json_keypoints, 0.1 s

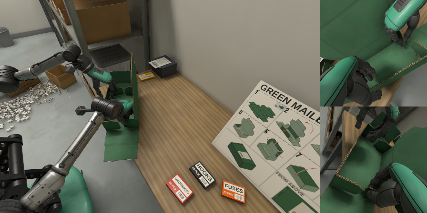R 550 -116 847, 13 -6 -99, 59 80 3, 0, tips 15 38 124, 21 51 124, 7 50 125, -11 43 56, -22 42 51. L 533 50 876, -11 -9 -99, -87 49 5, 28, tips 15 -25 125, 21 -68 126, 4 -69 125, -13 -69 122, -27 -71 109. Base. Camera 418 -568 1394, 40 58 -72, 83 -56 1
{"right": {"points": [534.4, -108.2, 965.4, 543.6, -123.6, 846.3, 555.5, -107.5, 846.8], "thumb": [15.2, 38.4, 123.8], "index": [21.3, 51.1, 124.2], "middle": [7.1, 49.5, 125.5], "ring": [-10.5, 42.9, 56.1], "little": [-22.1, 41.7, 50.6]}, "left": {"points": [546.0, 60.0, 994.9, 512.4, 61.4, 877.3, 554.0, 37.7, 874.9], "thumb": [14.7, -25.2, 124.5], "index": [20.6, -67.8, 125.6], "middle": [4.1, -68.6, 125.2], "ring": [-12.7, -68.7, 121.7], "little": [-27.5, -71.1, 109.0]}, "base": [0.0, 0.0, 0.000]}

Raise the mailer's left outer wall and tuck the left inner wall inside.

{"right": {"points": [534.7, -108.4, 963.4, 543.5, -123.7, 844.3, 555.4, -107.6, 844.8], "thumb": [16.5, 67.4, 109.9], "index": [19.6, 36.1, 117.0], "middle": [5.2, 38.0, 119.0], "ring": [-10.3, 42.7, 56.0], "little": [-21.4, 40.9, 51.1]}, "left": {"points": [550.9, 60.4, 970.2, 516.3, 61.3, 852.8, 558.0, 38.1, 850.1], "thumb": [14.7, -25.1, 124.7], "index": [20.6, -67.7, 125.4], "middle": [4.1, -68.2, 124.4], "ring": [-12.7, -69.1, 121.7], "little": [-27.4, -71.6, 109.0]}, "base": [-0.1, 0.0, 0.000]}
